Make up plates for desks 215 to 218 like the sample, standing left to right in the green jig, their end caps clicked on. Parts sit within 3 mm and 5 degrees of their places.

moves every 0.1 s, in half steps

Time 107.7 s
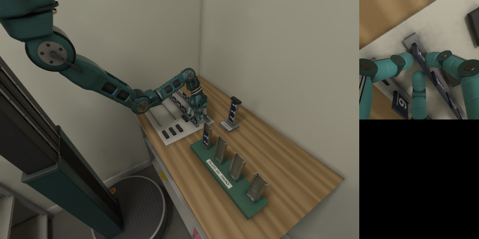C543 R514662422491599495413495549017t500484652i514508653m486508653e449611397

R500508500t500505500i494497499m505497500
Rt500505500i495497500m505497500
Rt500505500i499500500m505497500
Rt500506499i500500499m500500499
Rt500506500
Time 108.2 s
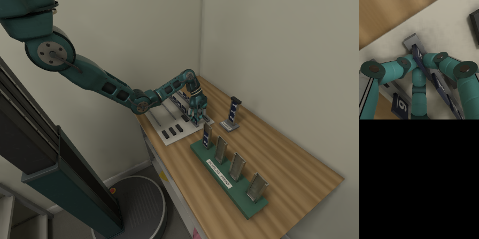C543 R514663422492600495413495549007t500490653i512507653m491505653e449611397

Rt500502500i497498499m503498499
Rt500503498i491495496m508495497
Rt500507495i485492492m513492493
R500496500t500510493i483490490m514492491
R501476498t500510494m513493492
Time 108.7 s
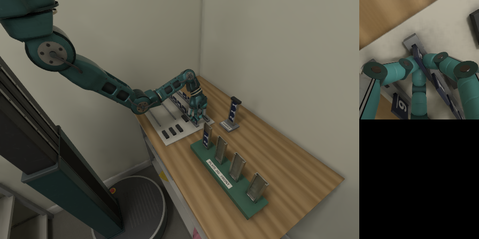C543 R514663422492600495413495549002t500492652i511507653m493504652e449611397

R501450496t500509495
R503422486498498499500i485491491
R505404472496498499500
R507402454495500496500
R510408438491500495500
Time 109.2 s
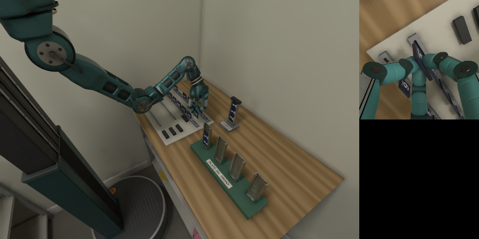C543 R515643417494600493413498549002t500493652i511506653m494504652e451610396

R512414426489500496500
R513418424489500496500
R513420424489500494500
R512424426489500494500
R513438430489500494500
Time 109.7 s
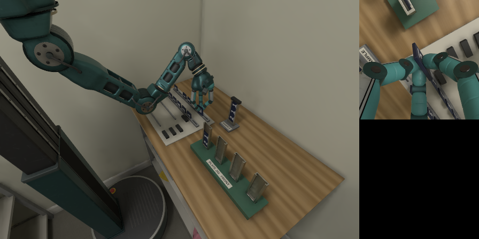C543 R518621397499599484413507549002t500493652i511506653m494504652e457607393

R511458436491500497500
R509476448492500497500
R507486460494500498500
R503494478496500499500
hold
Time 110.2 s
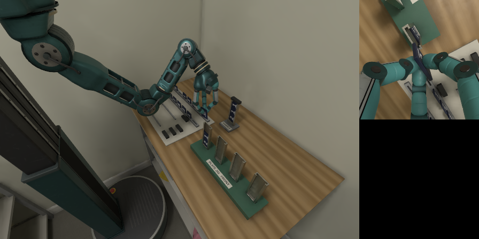C543 R520614384501598478413512548002t500493652i511506653m494504652e460606389

hold
hold
hold
R509512486
R517522474
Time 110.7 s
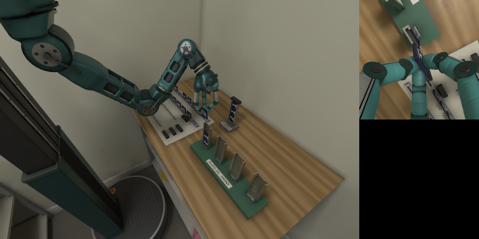C543 R521615384502598478413512548002t500493652i511506653m494504652e460607388

R519524468
R515520473
R510518484
R504516495
R500512500
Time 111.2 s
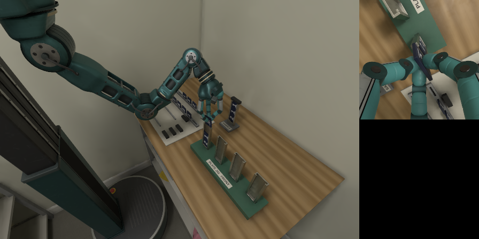C543 R524620378501598478413512548002t500493652i511506653m494504652e459608384

R502508501
R505504504
R508502507
R503502511502500501500
R496504511505500504500
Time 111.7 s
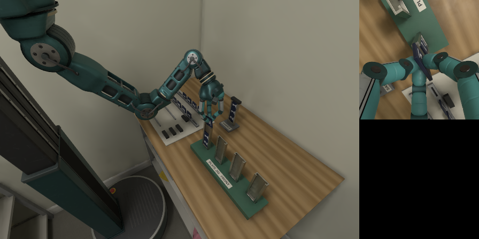C543 R525622379501598478413512548002t500493652i511506653m494504652e459608385

R494508504513500506500
R498514493518500510500
R503520486521500511500
R505520485519500513500
R503512491512500508500
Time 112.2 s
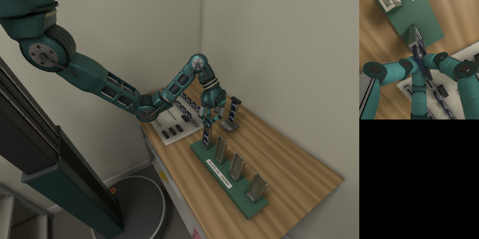C543 R524626378492599493413497549002t500493652i511506653m494504652e462607380

R501504498506500502500
hold
hold
hold
Rt500508496i486492492m511493493
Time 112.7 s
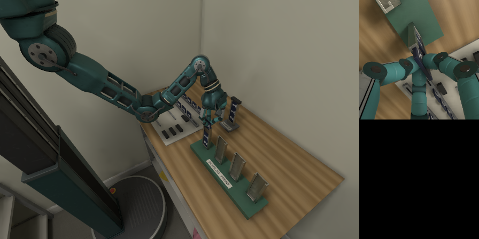C543 R524626378491600495413495549002t500493652i511507653m494504652e462607379

R502502501t500500498i494496495m503498496
Rt500489500i504502498m491505500
R500498500t500484501i509505500m486508501
R498486499t500484502i510506501m485509502
R500476500t500491501
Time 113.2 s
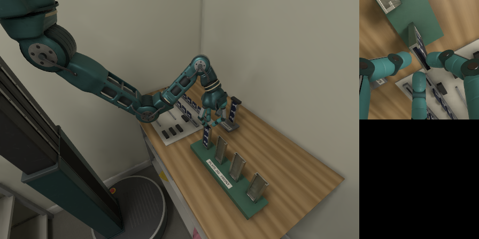C543 R525626378491600495413495549026t500478652i518511652m482510652e462607379

R500470500t500498500i503502500m496502500
R500472500
R500482500
R500492500
hold
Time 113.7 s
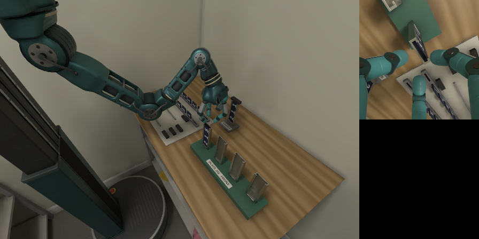C543 R525620378491600495413495549033t500476652i521512652m478512652e465605380

hold
R478502509t500497500i503502500m497501500
R455504521501500496500t500496500i504502500m497502500
R430512533499496489500t500496500
R415522541499494485500
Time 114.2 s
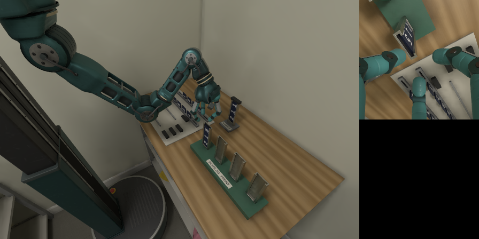C543 R519621381494600496413497549038t500473652i524514652m476514652e458610382

R408538541499498489500
R411550540501500496500
R416560537504502501500
R420564537505504504500
R423566535505504504500
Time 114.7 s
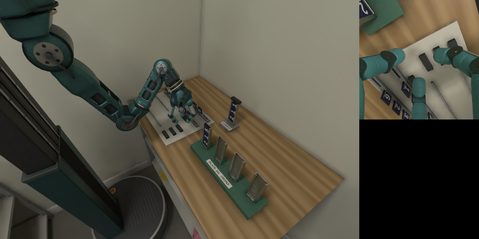C543 R496633392501600497412502548041t500471652i525514652m475514652e434621381

R421568535
R423570533504502501500
R433570530
R450568523503500499500
R465564516
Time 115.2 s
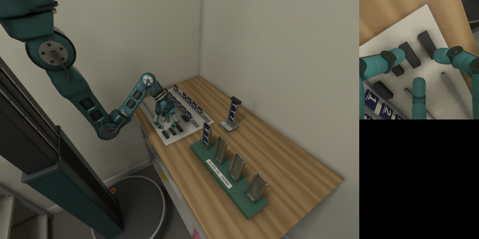C543 R476653401500600499413501549041t500471652i525514652m475514652e415626374

R480552508
R492540504
R497522501
hold
hold
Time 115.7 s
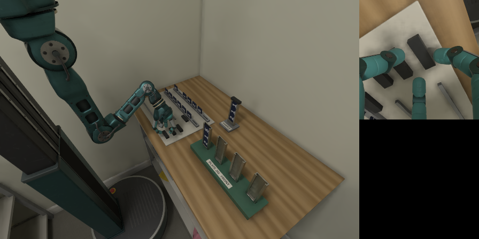C543 R473661402500600500413500549041t500471652i525514652m475514652e410626370

hold
R501512503
R501526503
R499534502
R500532500
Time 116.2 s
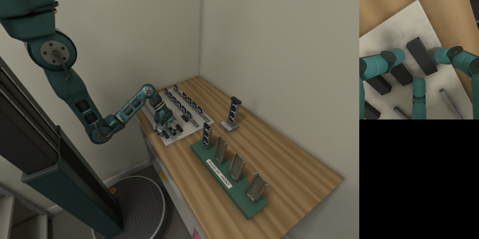C543 R473666402500600500413500549041t500471652i525514652m475514652e410626370

R498526499
R500520500
R500510500
hold
hold
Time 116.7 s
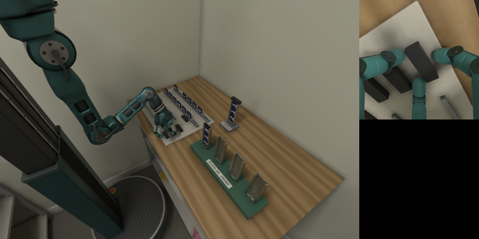C543 R473669402500600500413501549041t500471652i525515652m475514652e409626369

Rt500505500i496498500m504498500
Rt500510500i491495500m508495500
Rt500503499i496498499m503498499
Rt500510496i490494496m510494496
Rt500515494i485491493m515491493
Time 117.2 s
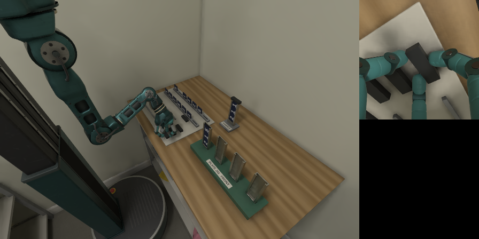C543 R473670402501600500413501549026t500478651i519511651m483510650e409626369

Rt500515495i485491493m515491493
hold
Rt500507497m510494495
hold
hold
R501478498
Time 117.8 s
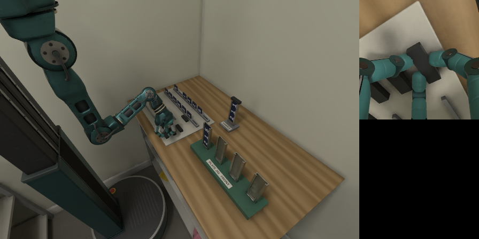C543 R473670402500600500413501549020t500483650i519511651m486508650e409626369

R507450498499500502500
R523422493497500503500
R542410489492500506500
R561410482487498506500
R575416479485498508500
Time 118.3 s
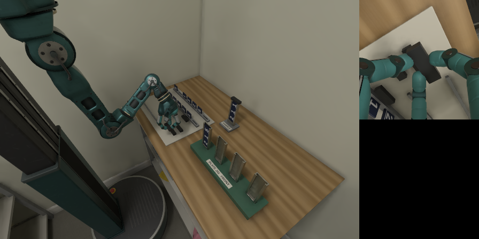C543 R481651400497600495413500549020t500483650i519511651m487508650e420625377

R582422477483498507500
R584424475480496508500
R585428474478496509500
R587430474478496509500
R589436475479498512500
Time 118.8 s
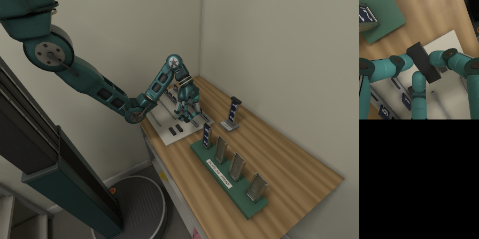C543 R503631393489597477411501546020t500483650i519511651m487508650e447615389

R589442475482502517500
R580460476487506521500
R564480479493508521500
R548500482495506515500
R535510489496504507500
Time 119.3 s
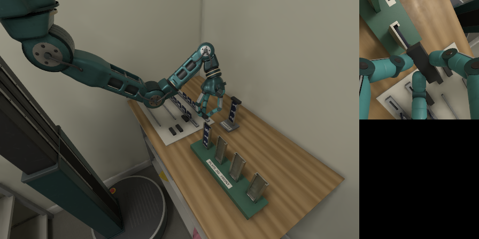C543 R520622387472591468414491550020t500483650i519511651m487508650e468598392

R519510494
R504502499500500500500
R500500500
hold
R501502498501500498500
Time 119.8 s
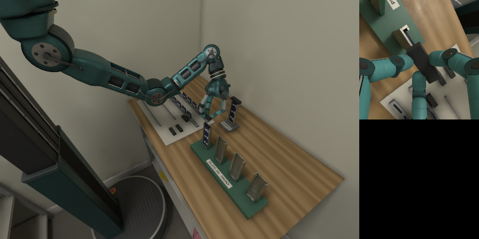C543 R524623386470590467415490551020t500483650i519511651m487508650e470596392

R506506489
R510512478503502497500
R511514474
R510514476503502497500
R507514485
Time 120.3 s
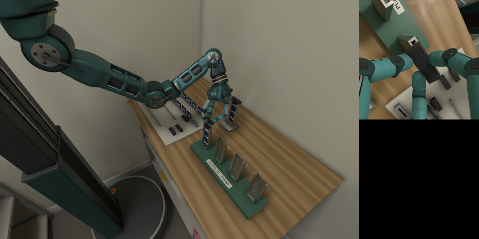C543 R526626381471591469415491552020t500483650i519511651m487508650e470598389

R501514496
hold
R500504500
R495500496501500498500
R491500490503500497500
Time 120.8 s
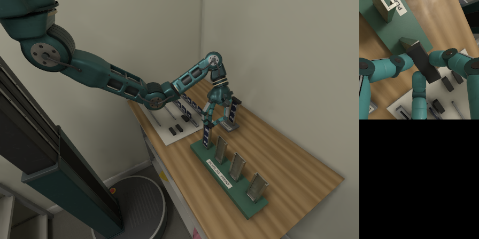C543 R526628380472591470415491552020t500483650i519511652m487508650e469599388

R492498487506500489500
R497496484510500482500
R498498487515500475500
R496500492516500472500
R493500496518500472500
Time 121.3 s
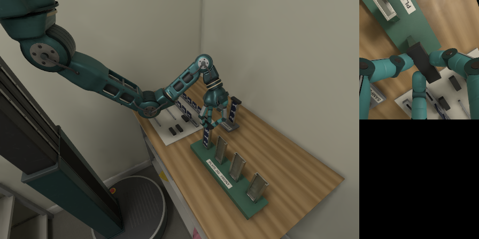C543 R525628377489597479414501551020t500483650i519511652m487508650e462606383

R495500496521500475500
R499502497521500488500
R503504499520500498500
R504504501515498505500
R503504505513496506500
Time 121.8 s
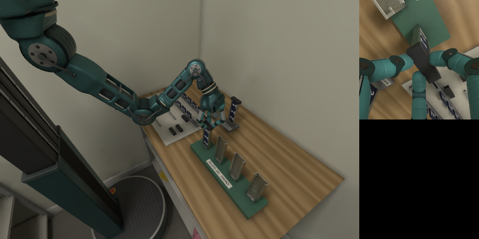C543 R525629377498600497414500551020t500483650i519511652m487508650e458610378

hold
hold
hold
hold
R500502500
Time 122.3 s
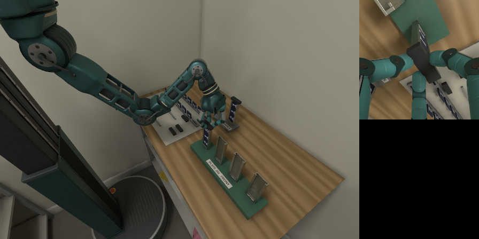C543 R525629378497600500414497550020t500483650i519511652m487508650e459609378

R500506500
R500508500
R500510500
hold
hold
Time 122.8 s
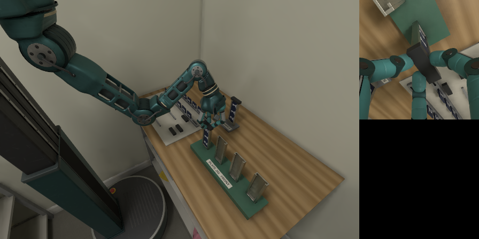C543 R525630378497600499414498550019t500484650i519511651m487508649e459610378

hold
R500496500
R500488500
hold
R500494500
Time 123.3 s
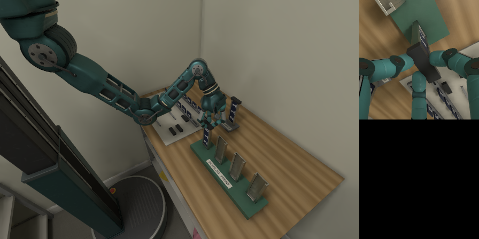C543 R525628378496600499414497550020t500484650i519511651m487508650e459609378

hold
hold
hold
hold
R502498501
hold
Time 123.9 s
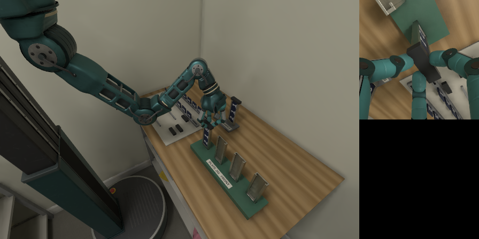C543 R525628378496600499414497550020t500484650i519511651m487508650e459609378

hold
hold
hold
R500504500t500504498i487493494m507496496
R500508500t500496501i496498498m498501500
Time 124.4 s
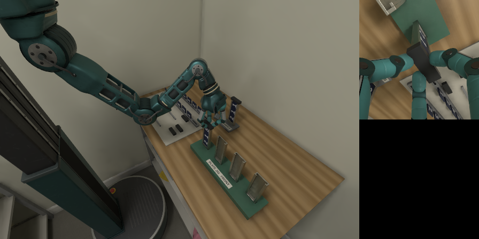C543 R525629378496600499414497550020t500483650i520511652m487508650e459609378

Rt500488502i505503500m489506502
Rt500487503i507504501m487507503
R500496500t500487502i508505501m487507502
R500494500t500495501i505503501m494504501
R500486500i502501500
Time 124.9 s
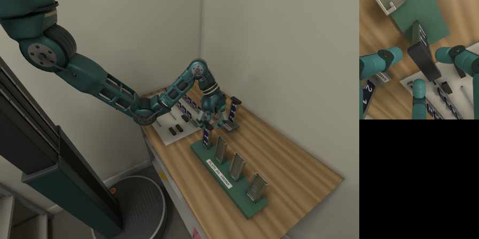C543 R525628378497600500414497550047t500468653i527516652m473516652e459609378

R500476500
R500470500
R500470500
R497482501
hold
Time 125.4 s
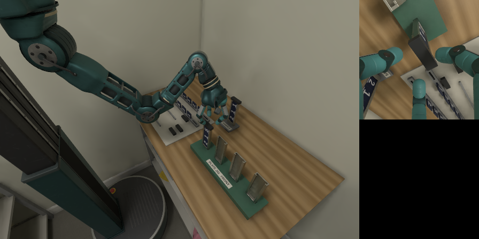C543 R525622378497600500414497550047t500468653i527516652m473516652e462607379

R500500500
hold
R499498504t500504499i498499500m502499500
R490494522t500506499i496498500m504498500
R481490544499500502500t500505500
R470494570t500504500i496498500m504498500
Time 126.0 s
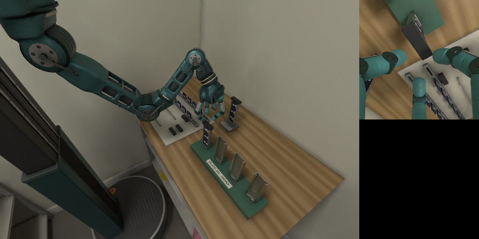C543 R523621384496600499414497550038t500474652i524514652m476514652e462607381

R461504590t500501500i499499500m502499500
R456516599499500502500t500505498i493496497m507496497
R456524599t500501500i499500500m501499500
R456530599497498503500t500505499i494497498m506497498
R456532599t500499501i501501501m499501501
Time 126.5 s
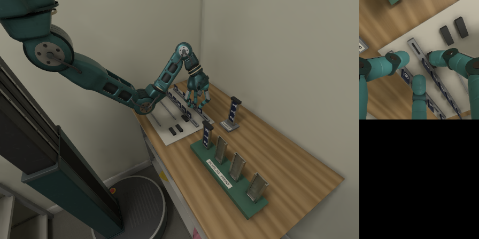C543 R511626410495600497413497550027t500478651i519511651m481511651e455609393

R456530599t500502499i497498499m503498499
R456530599499500502500t500497501i502501502m498501502
R456530599m498501501
R456530599499500502500
R456530601
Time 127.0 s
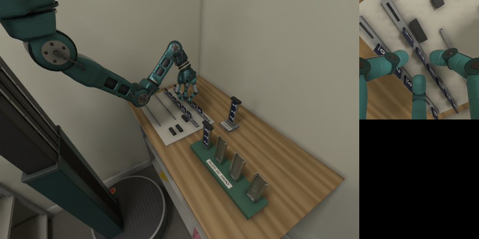C543 R500634436493600496413496550031t500476652i521512653m479512652e447608405

R458530600499500502500
R458528600
R456528599
R457532597499498502500
R461536590
